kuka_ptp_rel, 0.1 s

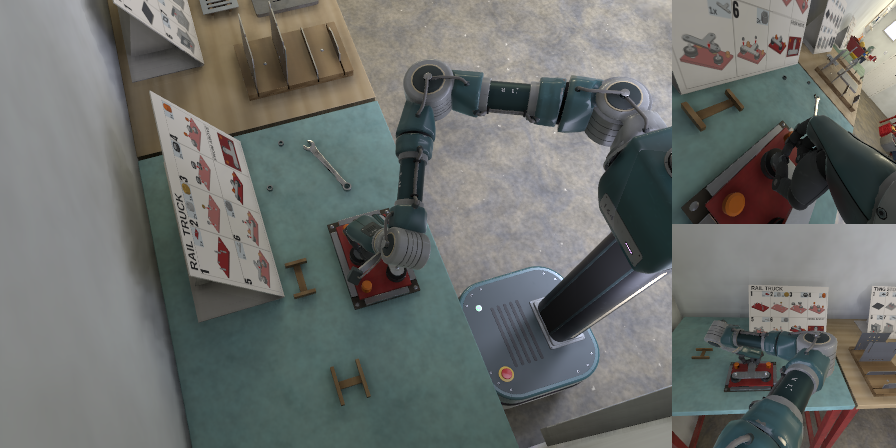R joints 80 35 -95 100 54 -107 136, 541 -160 54, 1 1 -100, 33 -94 0, 2, tips 18 34 106, 19 57 107, 6 45 63, -10 43 56, -22 41 51. Torso joints 720. Base. Camera 730 291 1245, -12 -40 -91, -96 29 0

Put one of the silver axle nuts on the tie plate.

PTP_REL {A1 2.91, A2 -2.76, A3 -3.25, A4 -5.51, A5 8.98, A6 -0.67, A7 9.52}
GRIP(0.0)
SET_torso({t1 -2.8})
